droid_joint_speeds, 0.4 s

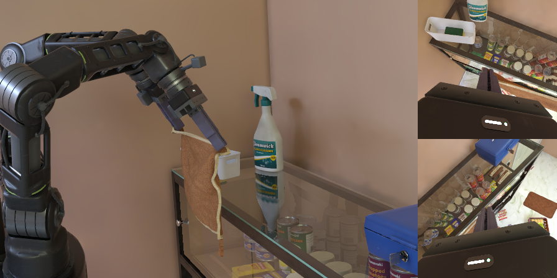R joints -65 -14 -36 108 -56 81 67, 472 -273 212, 45 -32 -83, -56 -83 1, 3. L joints -71 6 -27 100 -39 73 58, 474 49 212, 51 11 -85, 16 -99 -4, 4. Torso joints 537. Camera -10 -1569 490, 33 93 -19, 94 -34 -6

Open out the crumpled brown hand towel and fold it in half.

[0.00, 0.00, 0.00, 0.00, 0.00, 0.00, 0.00, 0.96, 0.00, 0.01, 0.00, -0.01, 0.01, 0.02, -0.01, 0.96, 0.000]
